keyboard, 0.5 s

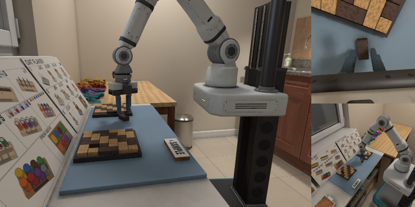R -131 227 817, 0 100 0, 81 0 59, 31. Camera 278, 0 23 97, 100 -1 0

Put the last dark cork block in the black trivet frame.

> f12
